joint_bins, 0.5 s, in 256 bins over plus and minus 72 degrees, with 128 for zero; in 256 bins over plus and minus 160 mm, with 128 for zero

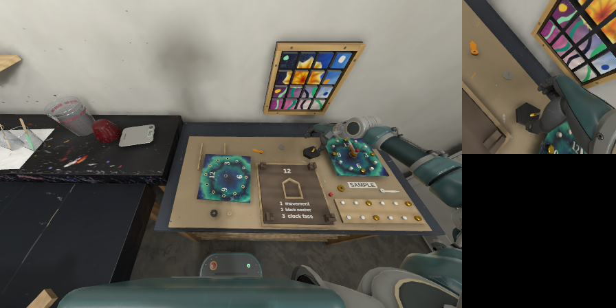R joints 58 70 -71 84 84 -40 -6, 586 -382 893, 0 1 -100, 96 29 1, 76, tips 15 1 124, 21 92 125, 4 92 126, -12 93 122, -28 94 107. Torso joints 729. Base. Head 0 54. Camera 126 -5 1441, 59 0 -81, 0 -100 0

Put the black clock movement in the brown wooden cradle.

126 128 129 124 135 129 116 201 128 128 128 128 128 128 128 128 128 128 128 128 128 128 128 128 128 128 128 128 128
